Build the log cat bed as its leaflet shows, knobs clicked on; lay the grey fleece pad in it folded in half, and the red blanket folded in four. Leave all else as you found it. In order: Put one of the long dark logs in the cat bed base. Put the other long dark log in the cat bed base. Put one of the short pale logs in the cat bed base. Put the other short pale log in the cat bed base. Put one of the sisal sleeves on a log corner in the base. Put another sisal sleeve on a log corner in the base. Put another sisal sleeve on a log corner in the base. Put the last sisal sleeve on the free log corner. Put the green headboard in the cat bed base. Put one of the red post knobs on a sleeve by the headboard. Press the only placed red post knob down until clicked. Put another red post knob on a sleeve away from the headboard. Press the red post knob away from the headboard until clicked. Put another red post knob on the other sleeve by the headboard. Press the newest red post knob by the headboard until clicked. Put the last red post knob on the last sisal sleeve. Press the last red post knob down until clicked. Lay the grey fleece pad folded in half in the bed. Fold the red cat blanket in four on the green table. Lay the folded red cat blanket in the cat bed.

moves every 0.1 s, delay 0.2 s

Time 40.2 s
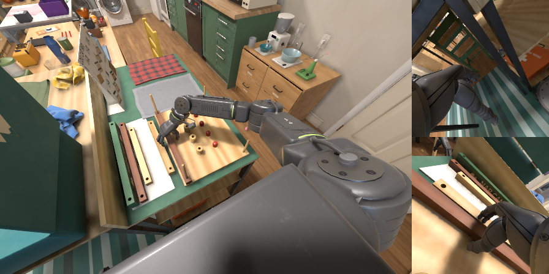C555 R459638345497600497410495456060t512503605i520577606m505575606r492534552l482534546e546584330 L417674218500600500545500411080t513510603i518411604m503410605r489410602l476412586e413573153

Rl500500501
Rl500500501
hold
R500499500
R500496499
R500489499
R501481499
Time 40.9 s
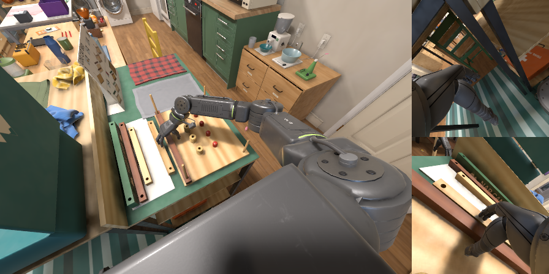C555 R459638345497600497410495456070t512498604i520581606m505581606r492534556l482533550e546584330 L417674218500600500545500411080t513510603i518411604m503410605r489410602l476412586e413573153

R498476499
R493475498
R483480494501500499500
R472488489501499498500
R461495485502499497500
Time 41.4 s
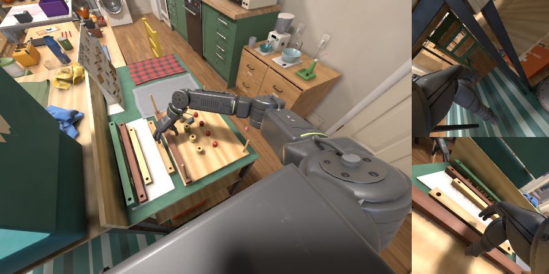C555 R457630344497600497410495456070t512498604i520581606m505581606r492534556l482533550e547581332 L417674218500600500545500411080t513510603i518411604m503410605r489410602l476412586e412573153

R452500482503499496500
R450502482503499496500e448492496
R453503482503499497500
R462506486503499498500
R473511490
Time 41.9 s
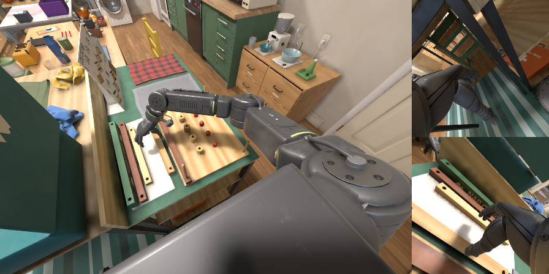C555 R439628338502600500411502455070t512498604i520581606m505581606r492534556l482533550e531579332 L417674218500600500545500411080t513510603i518411604m503410605r489410602l476412586e413573153

R484516494
R493520497501500500500
R498520499
R501518499
R501513499500500500500
